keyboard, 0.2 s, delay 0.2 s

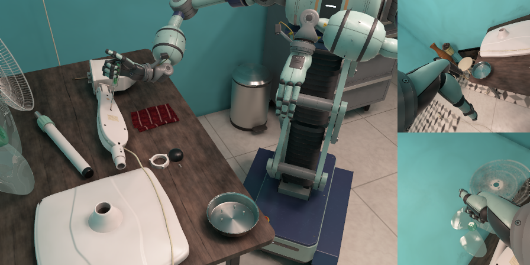R -290 728 1176, -36 -19 -91, -88 -26 40, 0, tips 61 97 79, 22 54 76, 5 52 77, -12 50 75. L 240 684 960, 0 100 0, 37 0 93, 96, tips 15 12 123, 21 -106 124, 4 -106 125, -13 -107 122. Camera 982, 0 64 77, 100 0 0

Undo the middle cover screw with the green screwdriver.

R> a14 r2 w19 k7 e21 l2 thumb 1 0 0
